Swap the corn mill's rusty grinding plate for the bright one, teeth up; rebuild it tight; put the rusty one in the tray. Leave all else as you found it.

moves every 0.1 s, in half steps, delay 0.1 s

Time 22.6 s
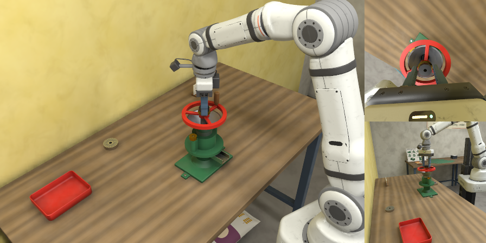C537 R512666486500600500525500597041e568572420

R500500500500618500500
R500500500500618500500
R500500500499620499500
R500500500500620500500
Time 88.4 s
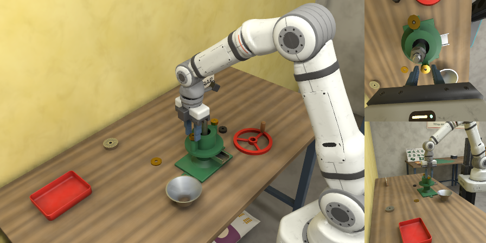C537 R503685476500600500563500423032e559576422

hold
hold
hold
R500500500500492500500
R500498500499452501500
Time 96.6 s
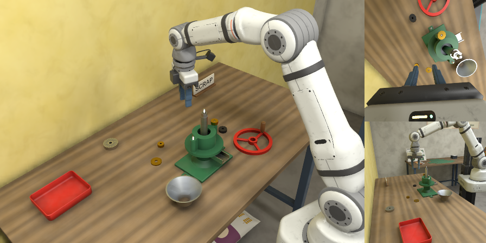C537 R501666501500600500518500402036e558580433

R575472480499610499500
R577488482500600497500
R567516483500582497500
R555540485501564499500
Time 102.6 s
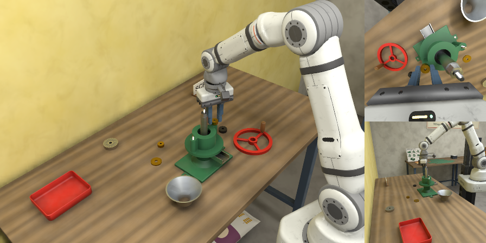C537 R522685496500600500407500464025e565577431

R500500500500500500508
hold
hold
R500500500500508500500
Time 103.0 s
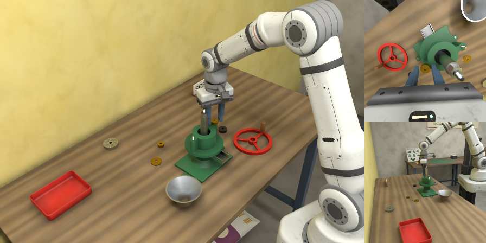C537 R522685496500600500407500464033e565577431

R500500500500546500500
R500500500500590500500
R500500500500614500500
R500500500500620500500
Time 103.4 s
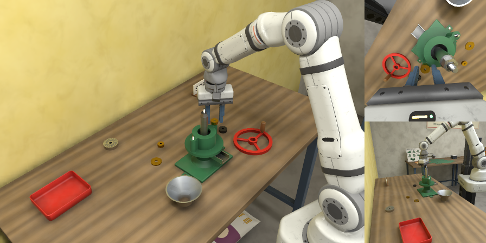C537 R522685496500600500401500515033e565577431

R500500500501620499500
R500500500501620499500
R500498500501618499500
R500498500500618500500
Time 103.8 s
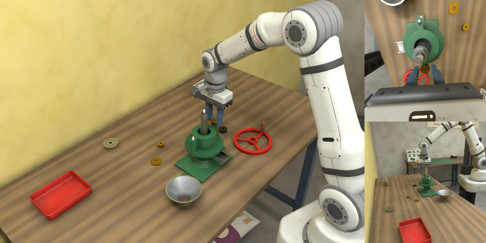C537 R522685496500600501445500583033e565577431

R500500500500620500500
R500500500500620500500
R500500500500620497500
R500500500500620497500
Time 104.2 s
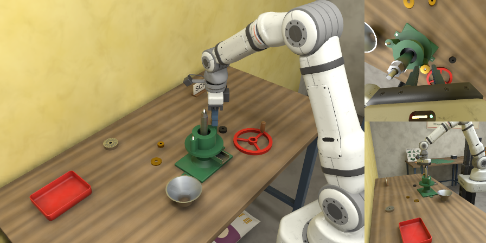C537 R522685496500600500525500597033e565577431

R500500500500620500500
R500500500500618500500
R500498500501618499500
R500500500501620499500
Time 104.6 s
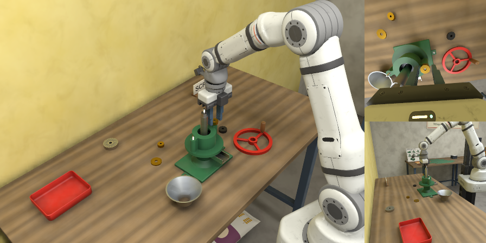C537 R522685496500600500588500547033e565577431

R500500500501620499500
R501500499500620500500
R500500500500620500500
R500500500501620499500
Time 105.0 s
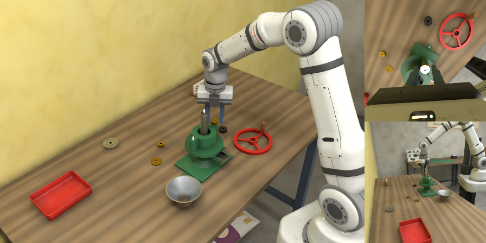C537 R522685496500600500590500456033e565577431

R500500500501620499500
R500500500501612499500
R500500500500572500500
R500498500500530500500
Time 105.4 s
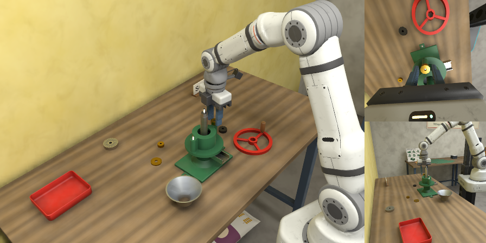C537 R522685496500600500548500412033e565577431

hold
R500500500500500500467
hold
R500500500
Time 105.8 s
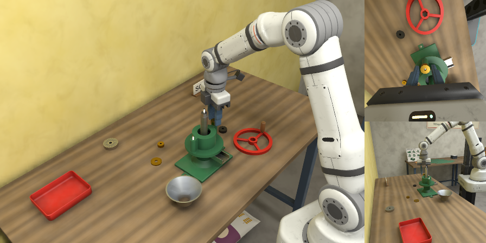C537 R522685496500600500546500411025e565577431

hold
R500500500500492500500
R500500500500452500500
R500500500500410500500
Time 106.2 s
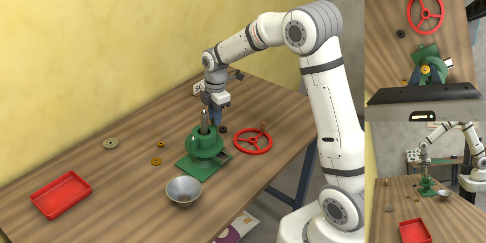C537 R522685496500600500556500417024e565577431

R500500500499386501500
R500500500499382501500
R500500500499380501500
R500500500499380501500
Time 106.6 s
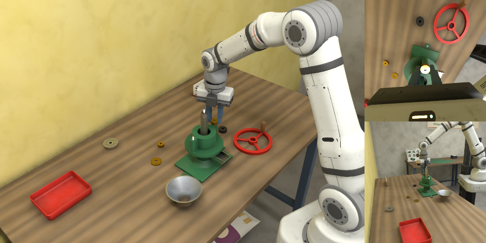C537 R522685496500600500599500484024e565577431

R500500500499380501500
R500500500499382501500
R500500500500382503500
R500498500499380501500
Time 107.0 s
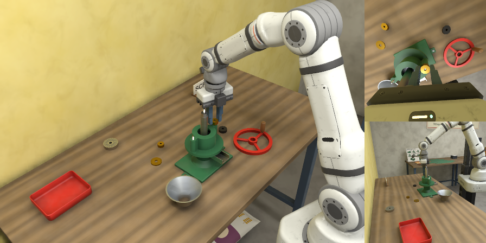C537 R521685496500600500579500562024e565577431

R500498500499380501500
R500498500499380501500
R500498500499380501500
R501498501500380500500
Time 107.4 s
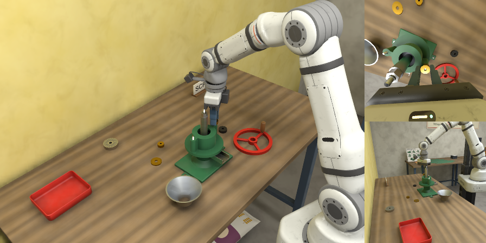C537 R521685496500600500506500600024e565577431

R501498501500380500500
R501500501499380501500
R501500501499380501500
R501498501500382500500
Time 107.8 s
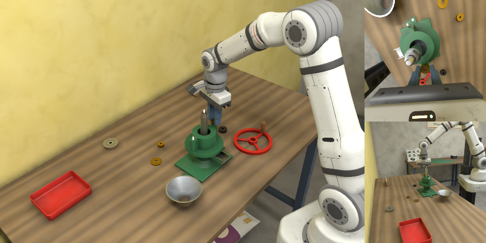C537 R522685496500600500430500571024e565577431

R501498501500382500500
R500498500500380500500
R500498500499380501500
R500500500499388501500
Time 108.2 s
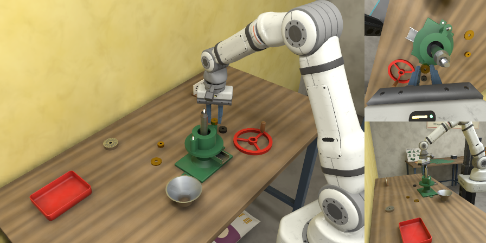C537 R522685496500600500400500496024e565577431

R500500500499426501500
hold
hold
hold
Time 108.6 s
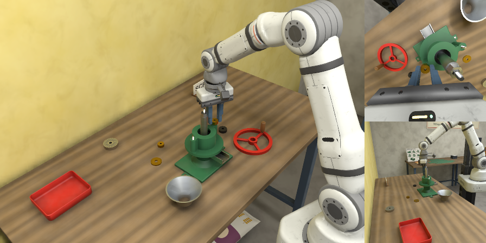C537 R522685496500600500407500465024e565577431

R500500500500500500510
R500500500500500500509
hold
hold
R500500500500524500500
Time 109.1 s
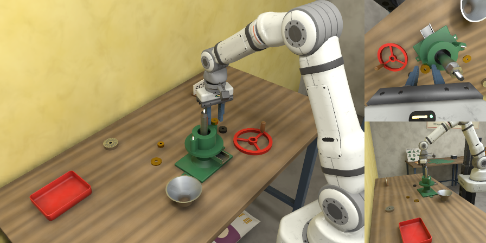C537 R522685496501600500407500464033e565577431

R500500500500570500500
R500498500501604499500
R500498500501618499500
R500500500501620499500
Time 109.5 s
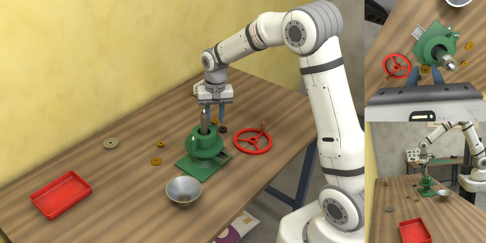C537 R522685496500600500401501514033e565577431

R500500500501620499500
R500500500501618499500
R500500500501618499500
R500500500500620500500
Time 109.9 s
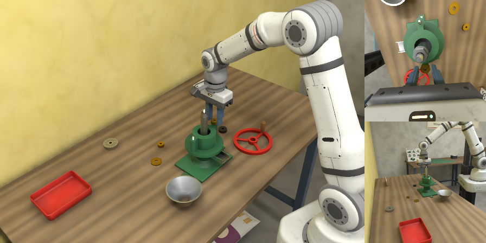C537 R522685496500600500444500583033e565577431

R500500500500620500500
R500500500501620499500
R500500500501620499500
R500500500501620499500
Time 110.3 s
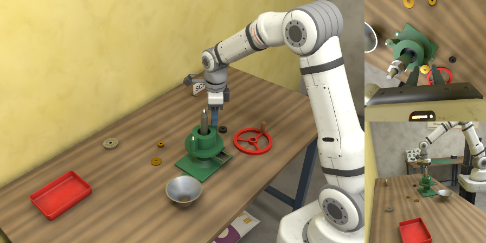C537 R522685496500600500525500597033e565577431

R500498500500618500500
R500498500500618500500
R500500500500620500500
R500500500501620499500
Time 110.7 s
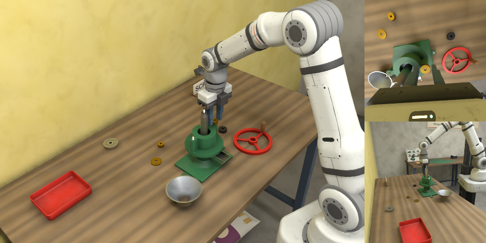C537 R522685496500600500588500547033e565577431

R500500500501620499500
R500500500501620499500
R500500500500620500500
R500500500500618500500
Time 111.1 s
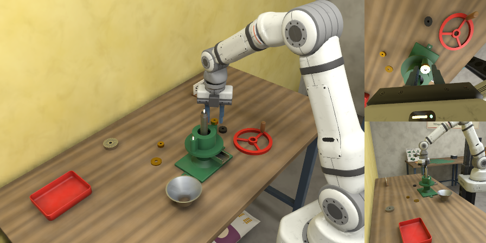C537 R522685496500600500594500465033e565577431

R500500500500618500500
R500500500501594499500
R500500500500550500500
R500498500500516500500
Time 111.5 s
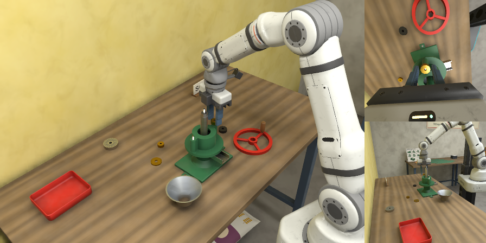C537 R522685496500600500548500412033e565577431

hold
R500500500500500500467
hold
hold
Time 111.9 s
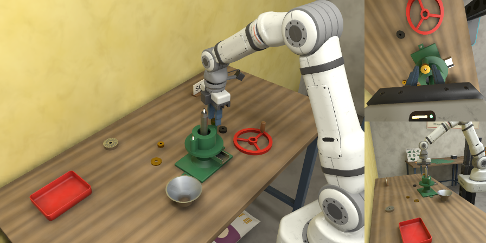C537 R522685496500600500545500411028e565577431

hold
hold
hold
R500500500500474500500
R500500500500430500500
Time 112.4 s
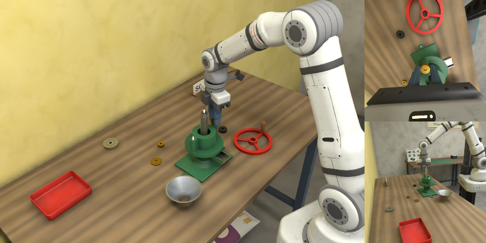C537 R522685496500600500550500414024e565577431

R500498500500396500500
R500500500499382501500
R500500500499380501500
R500500500499380501500
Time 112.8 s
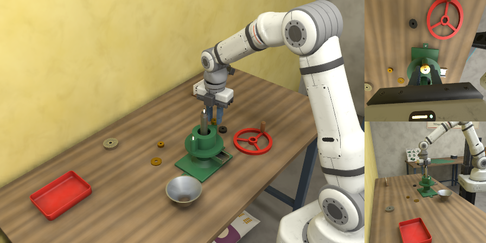C537 R522685496500600500593500464024e565577431

R500498500499380501500
R500498500499380501500
R500498500500382503500
R500500500500382503500
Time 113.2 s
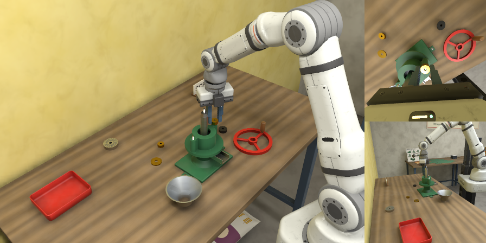C537 R522685496500600500589500545024e565577431

R500500500500380500500
R500500500500380500500
R500500500499380501500
R500500500499380501500
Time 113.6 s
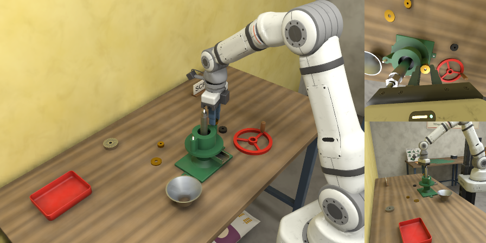C537 R521685496500600500527500596024e565577431

R500500500499380501500
R501500501499380501500
R501500501499380501500
R501500501500380500500
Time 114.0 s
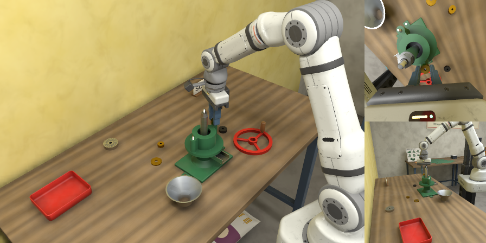C537 R521685496500600500446500584024e565577431

R501500501500382500500
R501500501500382500500
R501500501499380501500
R500500500499380501500
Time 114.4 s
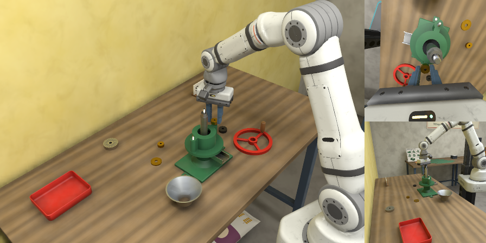C537 R522685496500600500402500517024e565577431

R500500500499406501500
R500500500501450501500
hold
R500500500500498500500
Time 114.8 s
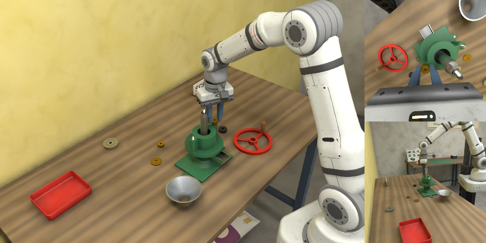C537 R522685496500600500406500465024e565577431

hold
hold
R500500500500500500510
R500500500500500500509
hold
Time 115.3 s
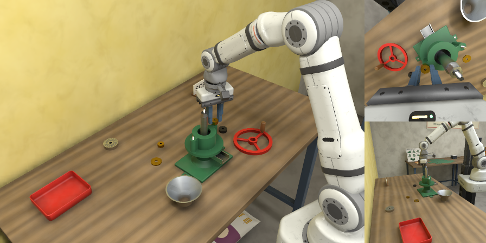C537 R522685496500600500407500464024e565577431

hold
hold
hold
R500498500500524500500
R500498500500570500500
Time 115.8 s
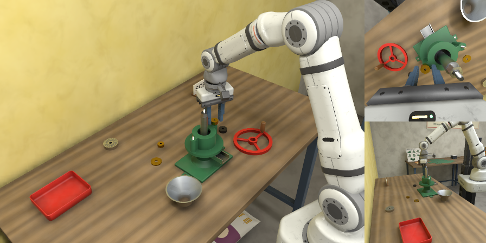C537 R522685496500600500406500465033e565577431

R500500500501604499500
R500500500501618499500
R500500500501620499500
R500500500500620500500
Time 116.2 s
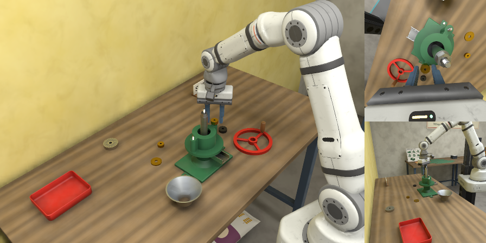C537 R522685496500600500406500535033e565577431

R500500500500620500500
R500500500501620499500
R500500500501618499500
R500500500501618499500
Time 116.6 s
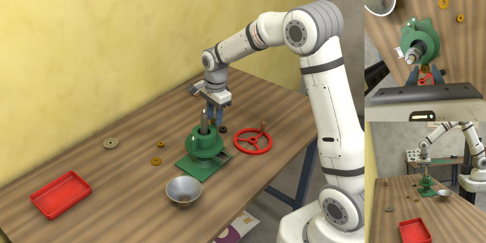C537 R522685496500600500463500593033e565577431

R500500500500620500500
R500498500500620500500
R500498500500620500500
R500500500501620499500
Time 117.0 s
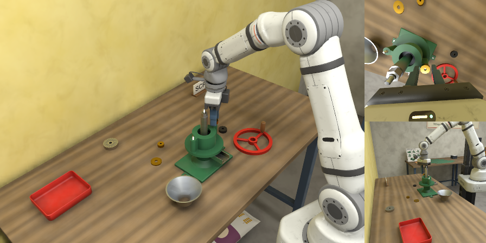C537 R522684496500600500544500590033e566577431

R500500500501620499500
R500500500500618500500
R500500500500618500500
R500500500500620500500
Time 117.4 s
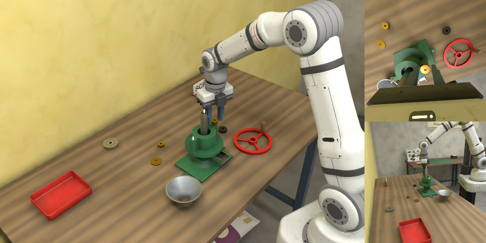C537 R522685496500600500596500528033e566577431

R500500500500620500500
R500500500500620500500
R500500500500620497500
R500500500500620497500
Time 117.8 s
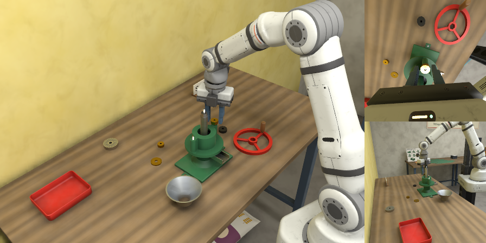C537 R522685496500600500585500447033e565577431

R500500500501594499500
R500498500501550501500
hold
R500500500
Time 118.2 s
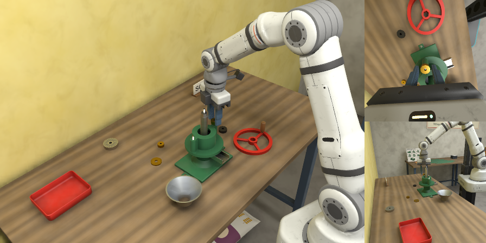C537 R522684496500600500546500411033e566577431

R500500500500498500467
hold
hold
R500500500
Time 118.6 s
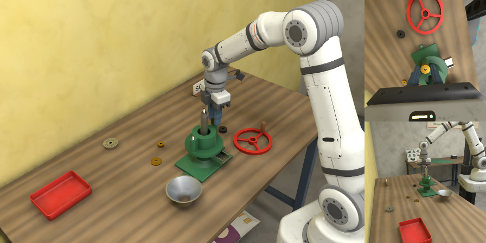C537 R522684496500600500546500411025e566577431

hold
hold
R500500500500476500500
R500500500500432500500
R500500500500396500500
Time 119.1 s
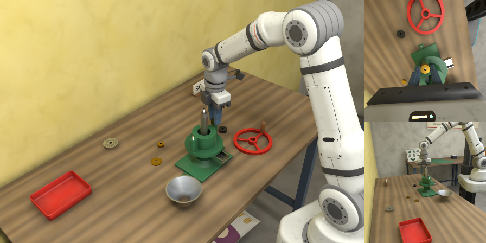C537 R522684496500600500556500417025e566577431

R500500500499382501500
R500498500499380501500
R500498500499380501500
R500498500500380500500
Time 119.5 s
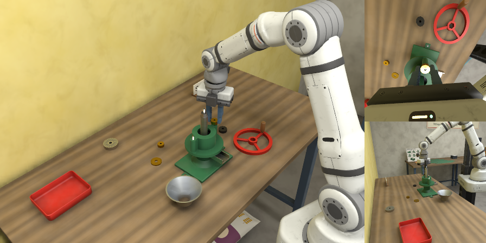C537 R522684496500600500599500484025e566577431

R500498500500380500500
R500498500499380501500
R500498500499380501500
R500498500499382501500
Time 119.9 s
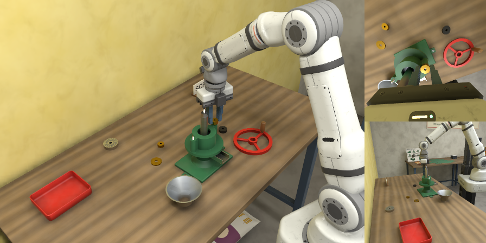C537 R522684496500600500578500562025e565577431

R500498500499382501500
R500496500499380501500
R500496500499380501500
R500496500499380501500
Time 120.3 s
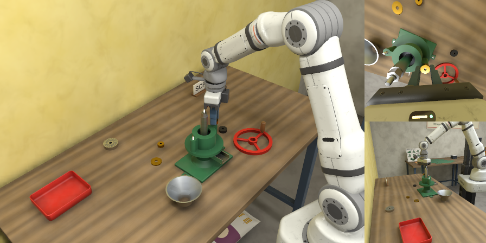C537 R521684496501600500506500600025e565577431

R500496500499380501500
R500496500499380501500
R500496500499380501500
R501496501499380501500
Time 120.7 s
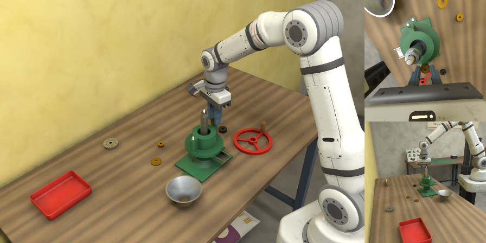C537 R522684496500600500430500572025e566577431

R501496501499382501500
R501496501500382500500
R500496500500380500500
R500498500500404500500
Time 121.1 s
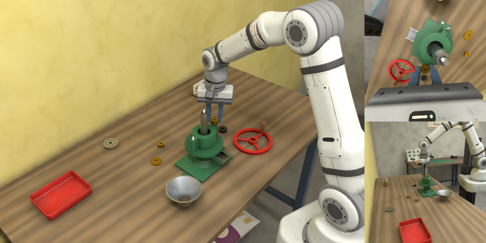C537 R522684496500600500400500497025e566577431

R500500500500450500500
R500500500500486500500
hold
hold
